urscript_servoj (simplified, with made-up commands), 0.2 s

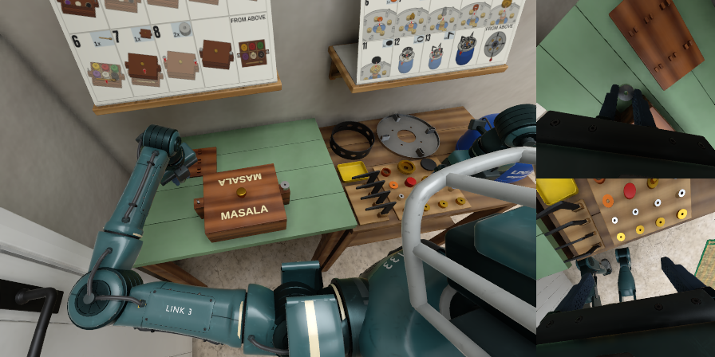R joints 109 57 -82 128 -66 102 -105, 320 -201 154, 0 0 -100, 0 -100 0, 110. L joints 132 82 -122 98 85 -91 -125, 431 514 107, 19 16 -97, 67 -74 1, 24. Torso joints 233. Base. Camera 33 263 686, 54 -1 -84, -6 -100 -3
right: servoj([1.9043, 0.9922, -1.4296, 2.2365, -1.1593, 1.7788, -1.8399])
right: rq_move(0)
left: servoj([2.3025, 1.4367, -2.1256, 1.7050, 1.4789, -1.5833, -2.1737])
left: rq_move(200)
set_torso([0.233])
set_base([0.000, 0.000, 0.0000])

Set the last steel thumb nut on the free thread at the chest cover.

right: servoj([1.9045, 0.9913, -1.4300, 2.2369, -1.1598, 1.7789, -1.8389])
left: servoj([2.3389, 1.4832, -2.0839, 1.8632, 1.4577, -1.7177, -1.9189])
left: rq_move(223)
set_base([0.000, 0.000, -0.0001])
